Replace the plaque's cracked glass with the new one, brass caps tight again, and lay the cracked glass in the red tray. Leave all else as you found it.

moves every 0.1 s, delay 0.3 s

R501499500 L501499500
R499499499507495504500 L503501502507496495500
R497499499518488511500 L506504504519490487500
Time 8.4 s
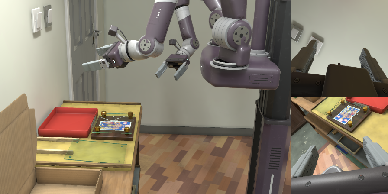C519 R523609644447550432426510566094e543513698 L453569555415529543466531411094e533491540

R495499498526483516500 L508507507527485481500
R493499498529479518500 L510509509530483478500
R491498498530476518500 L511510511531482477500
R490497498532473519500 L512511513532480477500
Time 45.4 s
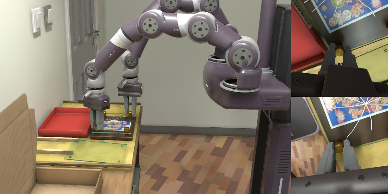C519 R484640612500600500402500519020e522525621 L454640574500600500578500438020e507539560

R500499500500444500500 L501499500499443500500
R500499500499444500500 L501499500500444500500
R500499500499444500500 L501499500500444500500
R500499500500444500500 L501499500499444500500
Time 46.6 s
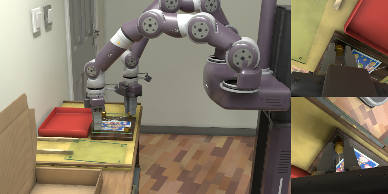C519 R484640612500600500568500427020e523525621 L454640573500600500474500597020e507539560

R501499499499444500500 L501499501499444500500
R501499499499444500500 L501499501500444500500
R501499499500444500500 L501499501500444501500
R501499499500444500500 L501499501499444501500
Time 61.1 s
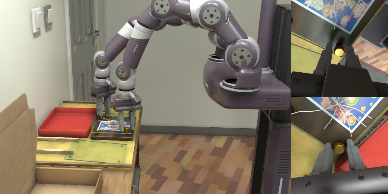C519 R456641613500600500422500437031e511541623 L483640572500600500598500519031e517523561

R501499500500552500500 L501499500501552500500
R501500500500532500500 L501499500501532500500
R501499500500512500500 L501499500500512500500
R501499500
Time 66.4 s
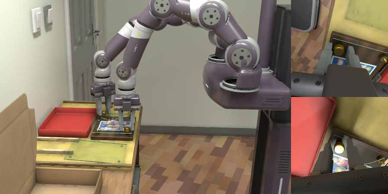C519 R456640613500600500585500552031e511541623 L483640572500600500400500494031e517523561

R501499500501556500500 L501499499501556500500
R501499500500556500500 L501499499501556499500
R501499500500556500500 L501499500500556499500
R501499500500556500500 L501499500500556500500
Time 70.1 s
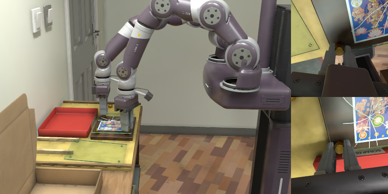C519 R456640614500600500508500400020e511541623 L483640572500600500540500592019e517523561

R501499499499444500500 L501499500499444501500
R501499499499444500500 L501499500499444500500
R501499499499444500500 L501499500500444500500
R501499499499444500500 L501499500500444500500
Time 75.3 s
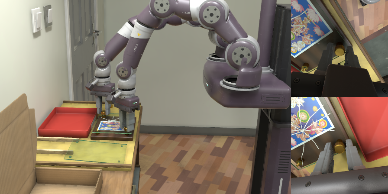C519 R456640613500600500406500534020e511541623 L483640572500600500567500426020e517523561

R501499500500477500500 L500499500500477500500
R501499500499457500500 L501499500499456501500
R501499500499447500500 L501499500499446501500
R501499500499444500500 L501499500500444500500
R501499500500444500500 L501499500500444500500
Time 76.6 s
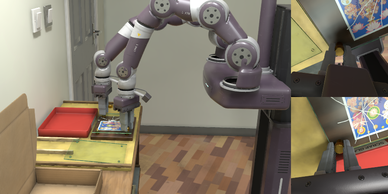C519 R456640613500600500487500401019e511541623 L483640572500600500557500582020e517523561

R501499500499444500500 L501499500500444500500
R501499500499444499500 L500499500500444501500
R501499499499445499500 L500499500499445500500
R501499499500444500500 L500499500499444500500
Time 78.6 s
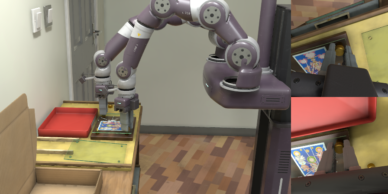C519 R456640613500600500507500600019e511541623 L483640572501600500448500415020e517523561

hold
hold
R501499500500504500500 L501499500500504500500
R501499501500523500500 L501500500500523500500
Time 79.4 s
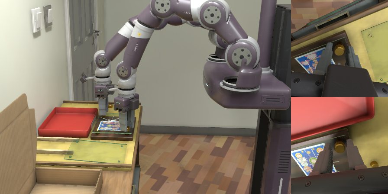C519 R456640613500600500521500598031e511541623 L483640572500600500436500424031e517523561

R501499500501556500500 L501499500500557499500
R501499500501556500500 L501499500501556500500
R501499500501557500500 L501499500501556500500
R501499500500556501500 L501499500500556500500
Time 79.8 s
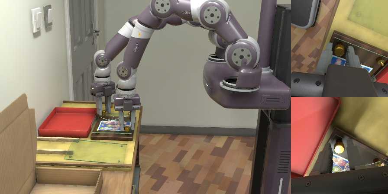C519 R456640613500600500586500552031e511541623 L483640572500600500400500494031e517523561

R501499500500556501500 L501499500500557500500
R501499500500557500500 L501499500500557499500
R501499499501556500500 L501499499500556499500
R501499500501556500500 L501499500501556500500
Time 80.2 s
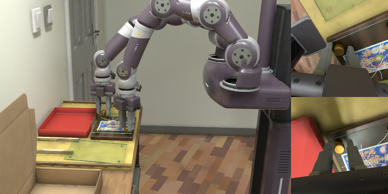C519 R456640613500600500596500471031e511540623 L483640572500600500428500570031e517523561

R501499500500556500500 L501499500501556500500
R501499500500556500500 L501499500500556500500
R501499500500555500500 L501500500500555500500
R501499500500556500500 L501500500500556500500
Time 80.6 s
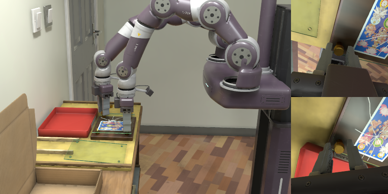C519 R456640613500600500543500410031e511540623 L483640572500600500504500600031e517523561

R501499500501557500500 L501499500500556500500
R501499500501556500500 L501499500500556500500
R501499500500556501500 L501499500500556499500
R501499500500556501500 L501499500500556499500
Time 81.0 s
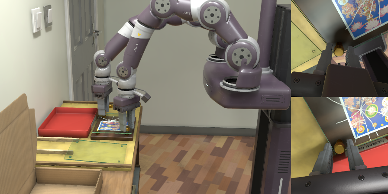C519 R456640613500600500462500408031e511541623 L483640572500600500577500564031e517523561

R501499500501556500500 L500499500501556500500
R501499500501556500500 L501499499501556500500
R501499500500556500500 L501499499501556500500
R501499500500556501500 L501499500500556500500
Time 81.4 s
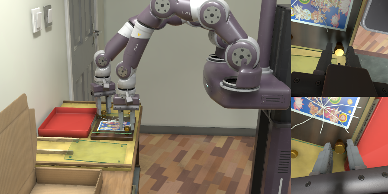C519 R456640613500600500406500466031e511540623 L483640572501600500599499486031e517523561

R501499500501552501500 L501499500500552500500
R502499500500533500500 L501499500500533500500
R501499500500512500500 L501499500501512500500
hold
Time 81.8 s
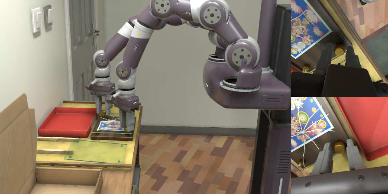C519 R456640613500600500412500547031e511541623 L483640572500600500556500417031e517523561

R501499499500499500469 L501499500500500500469
hold
hold
hold
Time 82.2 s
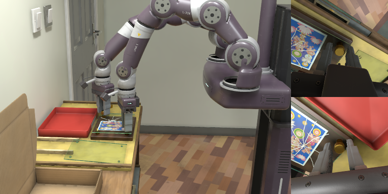C519 R456640613500600500430500571031e511541623 L483640572500600500529500404031e517523561

R501499500500496500500 L500499500500496501500
R501499500500477500500 L500499500500476501500
R501499500500456500500 L500499500500455501500
R501499500499447500500 L500499500499446500500
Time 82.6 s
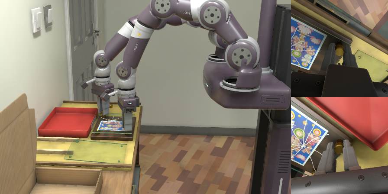C519 R456640613500600500429500570019e511541623 L483640572501600500530500405020e517523561

R501499500499444500500 L500499500499444500500
R501499500500444500500 L500499500499445501500
R501499500500444500500 L501499500499444500500
R501499500499445500500 L501499501500444500500
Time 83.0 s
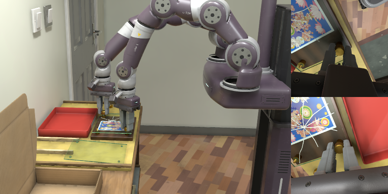C519 R456640613500600500401500514019e511541623 L483640572500600500581500442020e517523561

R501499500499444499500 L501499501500444500500
R501499500500443500500 L501499501499444500500
R501499500500443500500 L501499500499443500500
R501499500500444500500 L501499500500443501500
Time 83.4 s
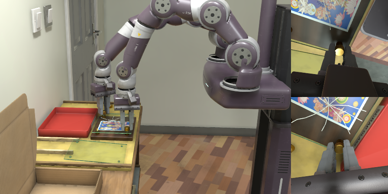C519 R456640613500600500423500437019e511540623 L483640572500600500598500521020e517523561

R501499500499444500500 L501499500500444501500
R501499500499444499500 L501499500499445500500
R501499500500444500500e501505500 L501499500499445500500e498501501
R501499500499444500500 L501499500499444501500
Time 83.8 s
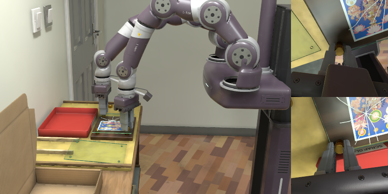C519 R456640613500600500496500400019e511540623 L483640572500600500550500587020e517523561

R501499499499444500500 L501499500499443501500
R501499499499444500500 L501499500499444500500
R501499499500444500500 L501499500500444500500
R501499499500444500500 L500499500500444500500
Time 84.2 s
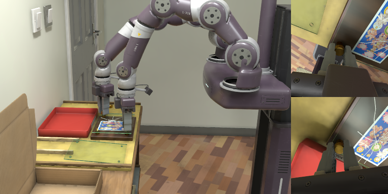C519 R456640613500600500564500423019e511541623 L483640572500600500480500598020e517523561

R501499499499444499500 L500499500499444500500
R502499499499444499500 L500499500499444500500
R502499500499444500500 L501499501499444500500
R502499500500444500500 L501499501500444501500
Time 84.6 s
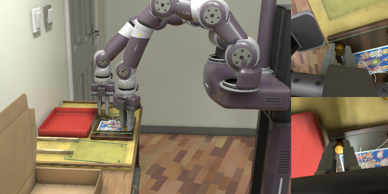C519 R456640613500600500600500495019e511541623 L483640572500600500414500551020e517523561

R501499500500444500500 L501499500500444501500
R501499500499444500500 L501499500500444500500
R501498500499448500500 L501499500499448500500
R502495500500468500500 L501496500499467500500
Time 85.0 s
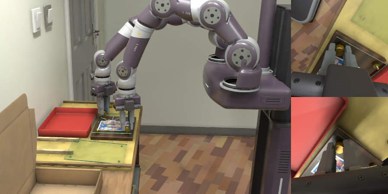C519 R456640613500600500562500578019e511541623 L483640572500600500408500460020e517523561

R502491500500488500500 L501492500
R501487500 L501487500
R501485500 L501485500
R501489500 L501489500
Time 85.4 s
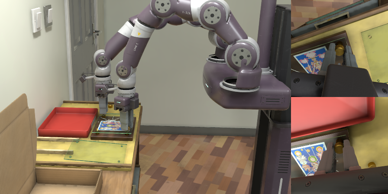C519 R456639613500600500509500600019e511540623 L483639572500600500446500416020e517522561

hold
hold
hold
R503499505500511500500 L501499506500516500500
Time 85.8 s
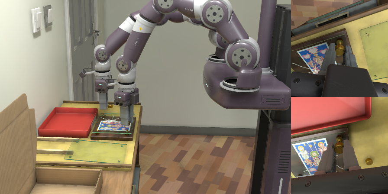C519 R456634613500600500507500600019e512537623 L483634572500600500447500415020e519519560

R505499510500521500500 L502499512500534500500
R506499515500527500500 L502499518501543500500
R506498518500529500500 L501499521501545499500
R507498520501530500500 L501499524501548500500
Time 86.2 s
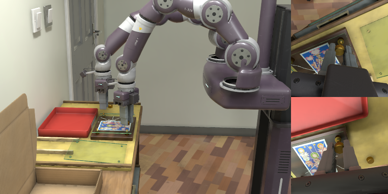C519 R457634615500600500518500598019e512536624 L483634574501600500434500425020e519519561

R508499522501532499500 L502499527501551500500
R510499524501534499500 L502499529501552500500
R510499526501535500500 L502499530501554500500
R510499526501536500500 L501499530501555501500
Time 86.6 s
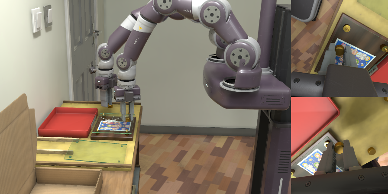C519 R459634623500600500558500581019e513534628 L483634583500600500401500485020e520520566

R509498525501537500500 L501499530501555501500
R510499525501537500500 L502499529501556501500
R509499525500537500500 L501499529501556501500
R510499526500538500500 L501499530501557501500
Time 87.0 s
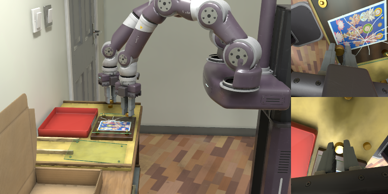C519 R462634634500600500591500540019e514531634 L483634596499600500421500561020e522522573

R509499526501538500500 L502499530501556502500
R509500525501537500500 L501499530501555503500
R509502524501536500500 L501501529500554502500
R508509519501534500500 L501505527500552502500
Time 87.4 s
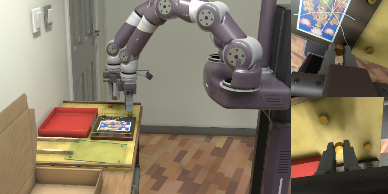C519 R465634644500600499600500492019e516529641 L483634608498600501483499598020e523526580

R505515513501532500500 L501511523500551502500
R503518506500530500500 L502517513499548501500
R501517501500528500500 L502519505498544499500
R501515499501526500500 L501518500498541499500
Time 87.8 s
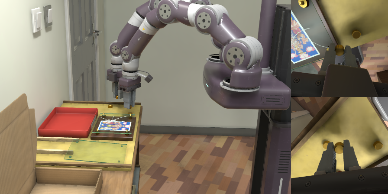C519 R469638655500600500578500437019e517529646 L483636622496600503566500575020e524530587

R501512499501523501500 L501515499498537499500
R501509499500518501500 L502512498499529499500
R501507499500512500500 L502509498499519499500
R502505499500506500500 L501506499499510500500
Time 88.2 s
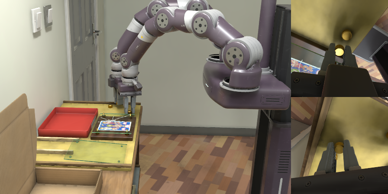C519 R469645656500600500547500412019e515535648 L484644625499600501598501520020e523539590

R501503499 L500504499
R501501499
R501500499500500500517 L501501499500500500516
R501499499
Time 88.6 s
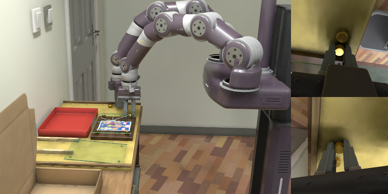C519 R469648656500600500532500405019e514538648 L484648625500600500600500495020e522543591

L501500499
hold
R501496499 L501496499
R501484499 L501484499
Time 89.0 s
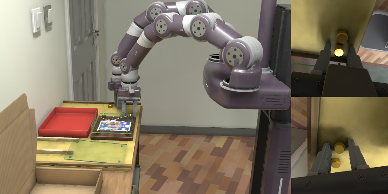C519 R469649656500600500532500405036e514538648 L484649625500600500600500495036e522544591

R501470499 L501470499
R501463499 L501463499
R501465499 L501465499
R501479499 L501479499
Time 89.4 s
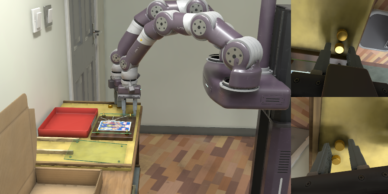C519 R469645656500600500532500405036e515536648 L484644625500600500600500495036e523542591

R500492499 L500492499
hold
hold
hold
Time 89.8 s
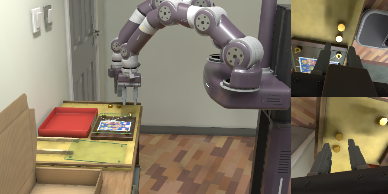C519 R469633656500600500532500405036e518527647 L484633624500600500600500495036e525532589

hold
L502499498
R501498499
hold
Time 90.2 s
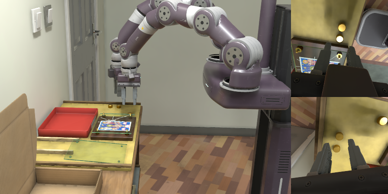C519 R469633656500600500532500405036e518527647 L484633625500600500600500495036e525532589

hold
hold
B499504500
B498516500
B495532500
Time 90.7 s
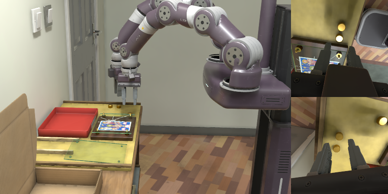C519 R469633656500600500532500405036e518527647 L484633624500600500600500495036e525532589

B493545500
R502497493 B492551501
L502498497 B493549501
B494540500
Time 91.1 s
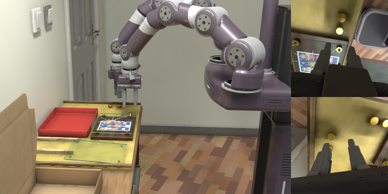C519 R470634648500600499532499405036e519526640 L485633616500600499600500495036e525532582

B496526500
hold
hold
hold
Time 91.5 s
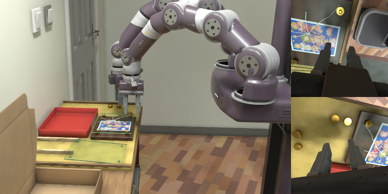C519 R472633628500600501533501405036e521527620 L487633596500600500600500495036e528532562

hold
hold
hold
hold
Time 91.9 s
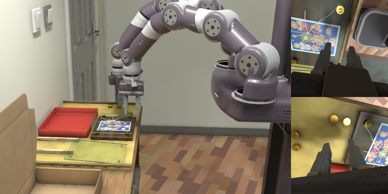C519 R472633627500600500533500405036e521527618 L487633595500600499600500495036e528532559

hold
R502498495501500508500 L501497496501496501500
R502497490503499517500 L502495490502491502500
R503495487504498521500 L504493484502488502500
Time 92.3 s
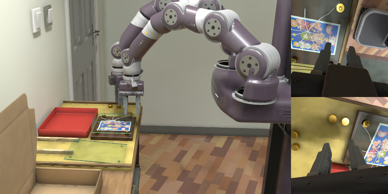C519 R473633626500600500533500405036e521527617 L487633594500600500600500495036e528532559

R503495486504497522500 L505491480502487502500
R503496486503497523500 L505490478502486502500
R502495487503498524492 L504490476502485501493
R503494486501502525500 L504489475502485501500
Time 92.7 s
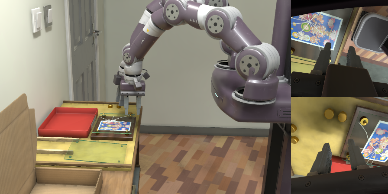C519 R473632623476597504533512406036e527521615 L488631590498600502600502509036e529528557

R504494484496509525500 L505489475502485502492
R506494483487520523500 L505489476502484502500
R508494482477529521493 L504489478503484503493
R511496481471531520500 L503491479503484503500
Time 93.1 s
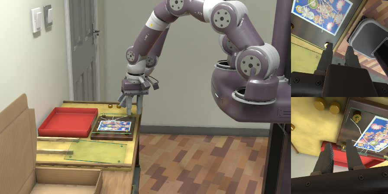C519 R474631617444583506526524406028e534519611 L490627580495600505595504530021e531520550

R514498480469530519493 L503492481504484503494
R517501479468526518500 L503492484504484503500
R520503477467523518500 L503493486504485503494
R522505476466519518500 L502494488504486503500
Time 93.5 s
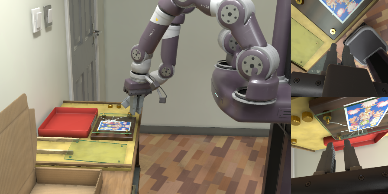C519 R478629609424565508482491402014e537523606 L491623571489599507585506553006e534512544

R523508476466515519500 L502495490504487503500
R520514478466511520500e496550477 L501495491504487503500e502497496
R514519481466508520500 L501495492505488503500
R507521486464507523500e491569483 L500496493505488503500e502496496
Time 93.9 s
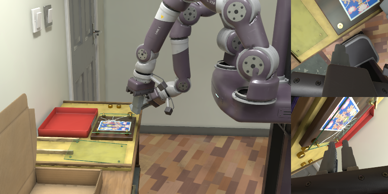C519 R487631599412547506462440430014e538533597 L492620565482598511571505570000e537508539

R503519491465505524500 L501496493505489503500
R502516495472503521500 L501497494504490503500
R502510498481501516500 L502496495504491502500
R502505499490500509500 L502497497502494501500
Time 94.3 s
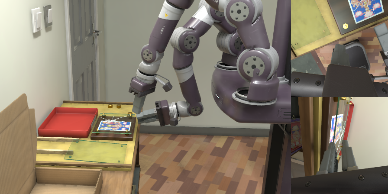C519 R492639592402520500481405476014e537557587 L492619562476596514556502583000e538505536

hold
hold
hold
hold
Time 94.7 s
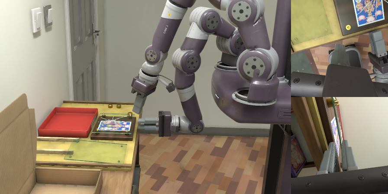C519 R493643591400500499500400500014e539576586 L492618560471595515547500588000e540504534

R500499500
R499500501 L501499501
hold
hold
hold
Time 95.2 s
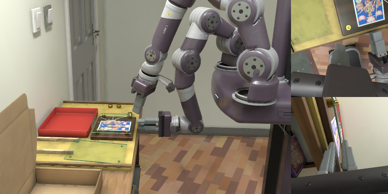C519 R492643591400500499500400500014e539576586 L492618560472595515547500588000e540504535

R501496500
R500493500
R497494500
R494497500
